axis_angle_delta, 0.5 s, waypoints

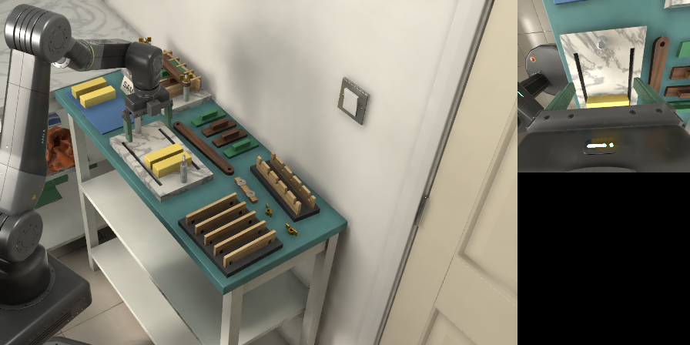R 564 53 80, -1 -1 -100, 96 -28 -1, 110. Base. Camera -471 -981 1234, 63 40 -66, 59 -80 7

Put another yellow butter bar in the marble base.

position: 4.5 18.4 -0.7; rotation: 0.18 -0.18 0.97 0.9
base: 0.0 0.0 0.0
